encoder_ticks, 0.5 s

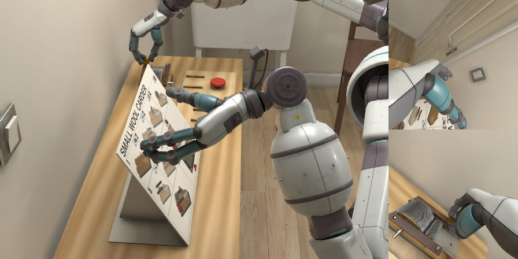R joints 134 22 -96 73 86 -54 20, 944 39 112, 0 0 -100, 83 56 0, 10, tips 20 46 151, 35 81 155, 8 72 152. L joints 13 57 71 140 38 -96 139, 470 670 353, 98 13 -15, 18 -92 36, 119, tips 21 13 152, 30 -130 154, 6 -130 154. Torso joints 290. Base. Camera -31 1420 923, 41 -73 -55, -87 -50 0
3568,2301,954,2876,3029,1437,2274,10,20,46,151,35,81,155,8,72,152,2201,2701,2858,3640,2480,955,3633,119,21,13,152,30,-130,154,6,-130,154,290,0,0,2048

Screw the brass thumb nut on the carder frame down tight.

3599,2230,910,2901,2802,1207,2905,0,24,54,148,32,71,152,9,74,153,2201,2702,2859,3639,2481,955,3633,119,21,13,152,30,-130,154,6,-130,154,289,0,0,2048
